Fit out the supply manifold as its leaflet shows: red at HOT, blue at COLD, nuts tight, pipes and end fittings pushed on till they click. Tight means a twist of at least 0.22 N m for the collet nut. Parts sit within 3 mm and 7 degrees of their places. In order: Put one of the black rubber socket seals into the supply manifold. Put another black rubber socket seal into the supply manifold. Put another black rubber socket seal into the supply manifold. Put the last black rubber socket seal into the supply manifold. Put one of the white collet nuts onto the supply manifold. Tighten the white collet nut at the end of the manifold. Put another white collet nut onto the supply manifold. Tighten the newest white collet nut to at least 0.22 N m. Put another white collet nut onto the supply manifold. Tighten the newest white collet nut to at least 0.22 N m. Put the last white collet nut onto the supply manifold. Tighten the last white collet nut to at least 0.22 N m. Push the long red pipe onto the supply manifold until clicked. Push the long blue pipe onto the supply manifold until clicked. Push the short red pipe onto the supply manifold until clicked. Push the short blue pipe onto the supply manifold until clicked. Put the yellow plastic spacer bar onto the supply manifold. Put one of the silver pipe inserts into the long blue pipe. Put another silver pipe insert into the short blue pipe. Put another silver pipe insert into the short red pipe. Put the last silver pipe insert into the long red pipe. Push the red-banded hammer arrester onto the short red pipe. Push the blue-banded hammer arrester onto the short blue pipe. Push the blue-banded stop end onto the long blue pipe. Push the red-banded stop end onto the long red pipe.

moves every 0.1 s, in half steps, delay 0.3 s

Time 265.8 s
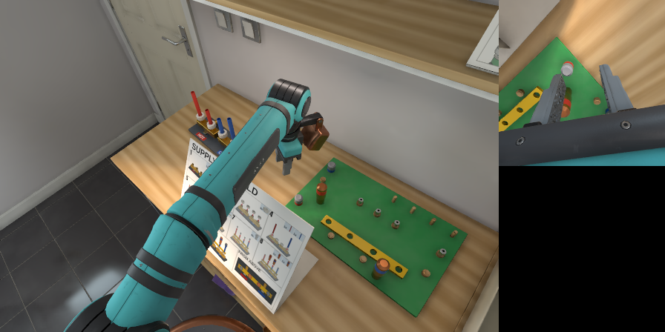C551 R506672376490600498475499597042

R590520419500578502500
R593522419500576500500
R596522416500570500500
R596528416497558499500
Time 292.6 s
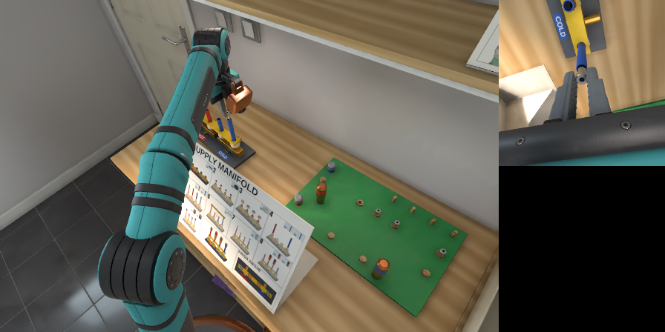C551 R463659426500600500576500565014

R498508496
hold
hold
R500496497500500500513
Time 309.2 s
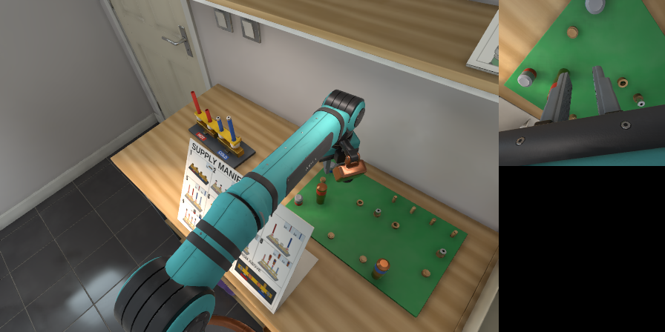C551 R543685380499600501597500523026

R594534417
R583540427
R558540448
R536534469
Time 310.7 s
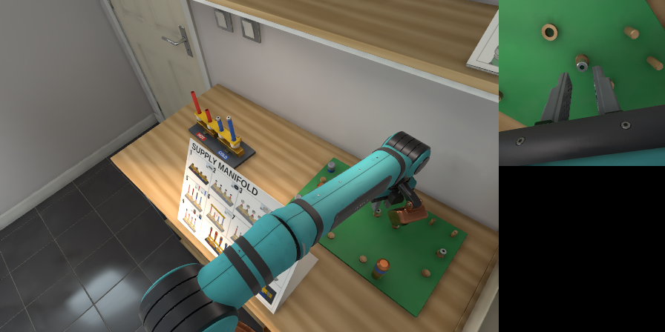C551 R571698356500600500597500523026

R500508502
R500522502
R500532502
R498530500
R498520500
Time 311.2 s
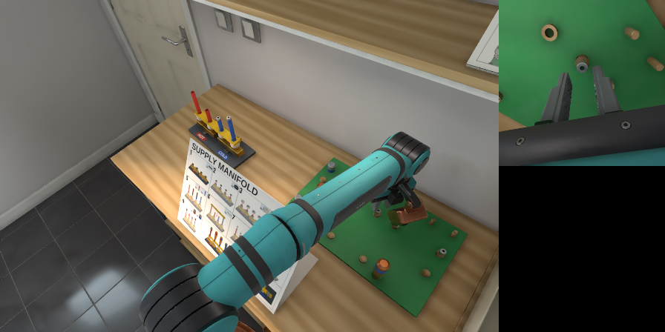C551 R571698356500600500597500523026

R498512500
hold
hold
hold
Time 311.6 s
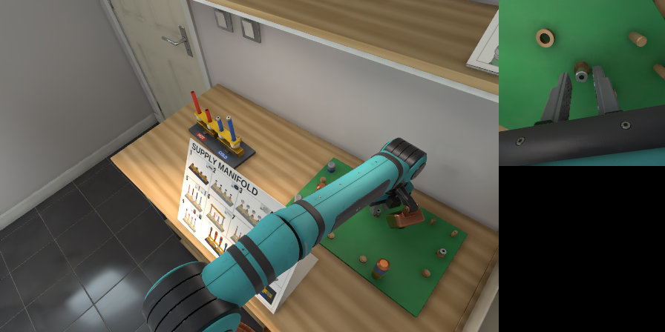C551 R572704356500600500597500523026

R499498498500502500493
hold
hold
hold
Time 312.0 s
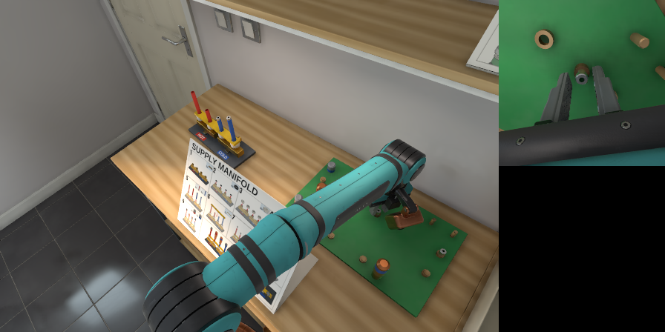C551 R572705356500600500597500523026

R498496500500500500488
hold
hold
hold
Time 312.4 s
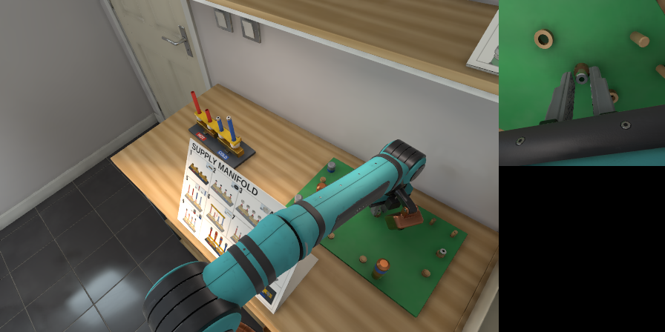C551 R572705356500600500598500522014

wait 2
R498476500
R498454502
R488436508
R473434519
R447440537
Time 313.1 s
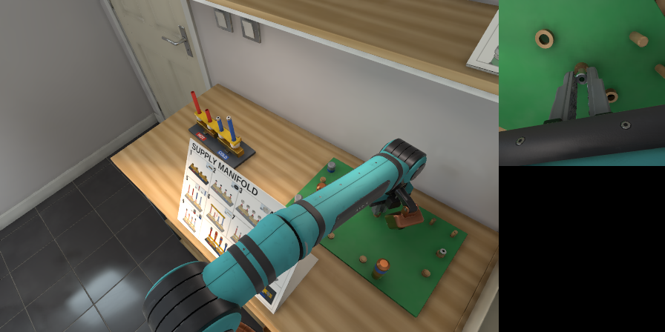C551 R571702356500600500598500522013

R424446557
R407454569
R399462576
R397466577
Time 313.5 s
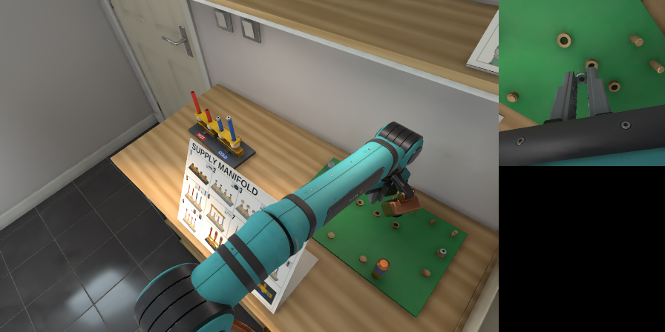C551 R566692360500600500598500522013

R397470577
R398470578
R397472577
R397472577
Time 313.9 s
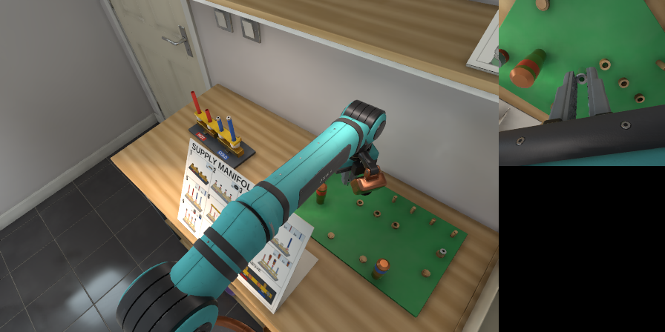C551 R548686374500600500598500522013

R397472577
R397472577
R397472577
R397472577
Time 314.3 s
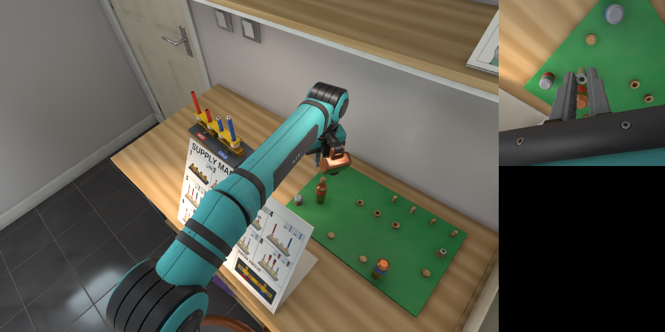C551 R528680390500600500598500522013

R399472578
R397472577
R397472577
R397472577
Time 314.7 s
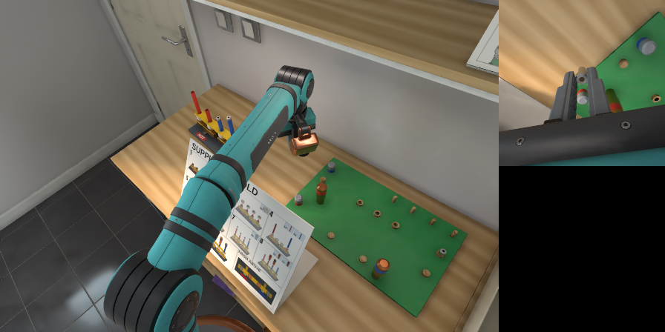C551 R512676402500600500598500522013

R397472575
R397470575
R397472575
R397472575500498500500
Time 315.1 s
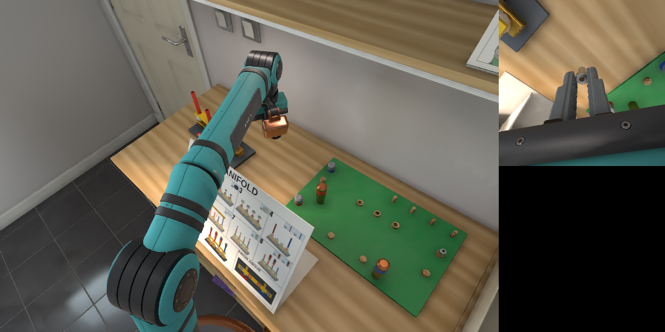C551 R491671418500600500598500522013

R397474575
R397476575
R395478574501498502500
R393482572
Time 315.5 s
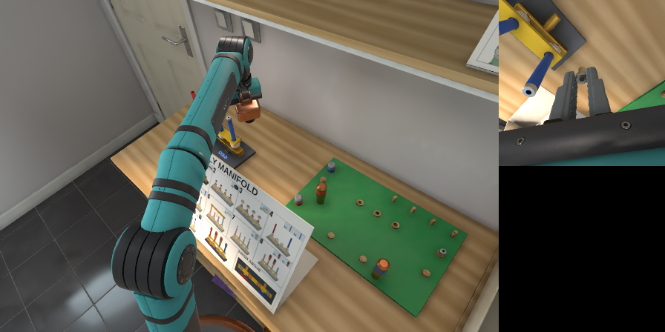C551 R475667430501600500597499522013

R392488567
R395498559
R404506551
R428514536
